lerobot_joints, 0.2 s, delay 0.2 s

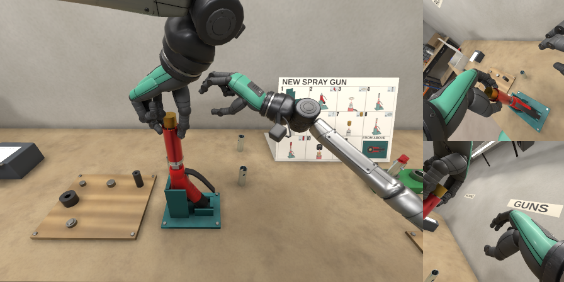R joints 66 35 -44 91 123 -26 -59, 648 3 1011, 42 76 -49, 25 43 87, 45, tips 15 17 124, 23 77 125, 6 77 125, -10 40 66, -22 39 59. L joints 145 20 -110 99 98 -104 127, 507 80 1014, 0 -1 -100, -51 -86 1, 31, tips 15 -23 124, 24 -69 125, 6 -69 125, -10 -42 58, -21 -41 52. Torso joints 155. Base. Head 0 22. Camera 201 0 1209, 81 0 -59, 0 -100 0
{"right_j1.pos": 65.6, "right_j2.pos": 34.6, "right_j3.pos": -43.5, "right_j4.pos": 91.1, "right_j5.pos": 122.7, "right_j6.pos": -25.5, "right_j7.pos": -58.9, "right_grip.pos": 47, "right_thumb_x.pos": 15.2, "right_thumb_y.pos": 16.8, "right_thumb_z.pos": 123.9, "right_index_x.pos": 23.4, "right_index_y.pos": 77.1, "right_index_z.pos": 125.1, "right_middle_x.pos": 6.0, "right_middle_y.pos": 76.9, "right_middle_z.pos": 125.0, "right_ring_x.pos": -10.2, "right_ring_y.pos": 40.0, "right_ring_z.pos": 65.7, "right_little_x.pos": -21.7, "right_little_y.pos": 39.3, "right_little_z.pos": 59.4, "left_j1.pos": 144.8, "left_j2.pos": 20.1, "left_j3.pos": -110.4, "left_j4.pos": 98.6, "left_j5.pos": 98.4, "left_j6.pos": -104.3, "left_j7.pos": 126.7, "left_grip.pos": 32, "left_thumb_x.pos": 15.5, "left_thumb_y.pos": -22.8, "left_thumb_z.pos": 124.4, "left_index_x.pos": 24.1, "left_index_y.pos": -68.8, "left_index_z.pos": 125.1, "left_middle_x.pos": 6.4, "left_middle_y.pos": -68.6, "left_middle_z.pos": 125.2, "left_ring_x.pos": -10.0, "left_ring_y.pos": -41.6, "left_ring_z.pos": 57.5, "left_little_x.pos": -21.5, "left_little_y.pos": -41.0, "left_little_z.pos": 52.4, "t1.pos": 155.2, "forward.pos": 0.0, "left.pos": 0.0, "turn_left.pos": 0.0, "pan.pos": 0.0, "tilt.pos": 22.3}

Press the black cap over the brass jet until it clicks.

{"right_j1.pos": 65.5, "right_j2.pos": 34.6, "right_j3.pos": -43.5, "right_j4.pos": 91.0, "right_j5.pos": 122.7, "right_j6.pos": -25.5, "right_j7.pos": -58.9, "right_grip.pos": 47, "right_thumb_x.pos": 15.3, "right_thumb_y.pos": 16.5, "right_thumb_z.pos": 124.0, "right_index_x.pos": 23.8, "right_index_y.pos": 77.0, "right_index_z.pos": 125.2, "right_middle_x.pos": 6.0, "right_middle_y.pos": 77.3, "right_middle_z.pos": 125.1, "right_ring_x.pos": -10.3, "right_ring_y.pos": 40.0, "right_ring_z.pos": 66.3, "right_little_x.pos": -20.7, "right_little_y.pos": 38.8, "right_little_z.pos": 59.6, "left_j1.pos": 144.9, "left_j2.pos": 20.1, "left_j3.pos": -110.4, "left_j4.pos": 98.6, "left_j5.pos": 98.4, "left_j6.pos": -104.3, "left_j7.pos": 126.7, "left_grip.pos": 46, "left_thumb_x.pos": 15.5, "left_thumb_y.pos": -16.5, "left_thumb_z.pos": 124.4, "left_index_x.pos": 24.1, "left_index_y.pos": -77.2, "left_index_z.pos": 125.1, "left_middle_x.pos": 6.5, "left_middle_y.pos": -76.9, "left_middle_z.pos": 125.2, "left_ring_x.pos": -9.9, "left_ring_y.pos": -39.6, "left_ring_z.pos": 60.5, "left_little_x.pos": -21.5, "left_little_y.pos": -41.0, "left_little_z.pos": 55.4, "t1.pos": 155.2, "forward.pos": 0.0, "left.pos": 0.0, "turn_left.pos": 0.0, "pan.pos": 0.0, "tilt.pos": 22.2}
